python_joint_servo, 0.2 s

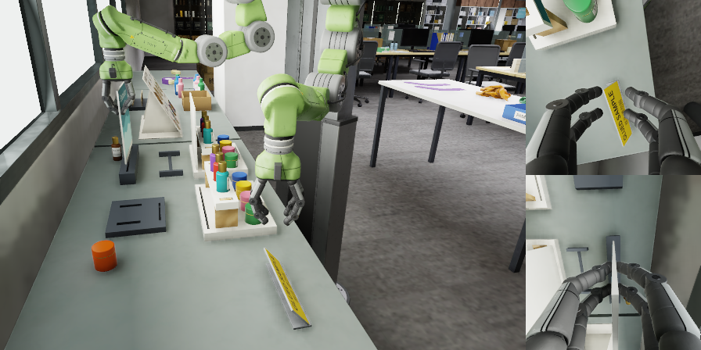R joints 19 -22 85 49 59 -146 70, 461 -328 239, 0 1 -100, 86 -51 0, 0, tips 19 -6 147, 18 9 147, -18 9 147, -18 -7 146. L joints 20 -18 57 64 47 -131 -21, 445 332 129, 0 0 -100, -67 74 1, 32, tips 19 24 147, 18 -24 147, -18 -24 147, -18 24 147. Torso joints 824. Base. Camera 991 823 536, -66 -64 -39, -71 71 3
right.servo_j([0.336, -0.380, 1.477, 0.860, 1.034, -2.554, 1.229])
right.gripper.move(0.000)
right.move_thumb(0.019, -0.006, 0.147)
right.move_index(0.018, 0.009, 0.147)
right.move_middle(-0.018, 0.009, 0.147)
right.move_ring(-0.018, -0.007, 0.146)
left.servo_j([0.352, -0.311, 0.997, 1.126, 0.825, -2.283, -0.362])
left.gripper.move(0.032)
left.move_thumb(0.019, 0.024, 0.147)
left.move_index(0.018, -0.024, 0.147)
left.move_middle(-0.018, -0.024, 0.147)
left.move_ring(-0.018, 0.024, 0.147)
torso.move(0.824)
base.move(0.000, 0.000, 0.000)

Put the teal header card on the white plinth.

right.servo_j([0.311, -0.396, 1.496, 0.860, 1.027, -2.557, 1.254])
right.move_thumb(0.019, 0.011, 0.138)
right.move_index(0.018, -0.015, 0.134)
right.move_middle(-0.018, -0.015, 0.134)
right.move_ring(-0.018, 0.013, 0.135)
left.servo_j([0.353, -0.311, 0.996, 1.126, 0.826, -2.283, -0.363])
left.gripper.move(0.031)
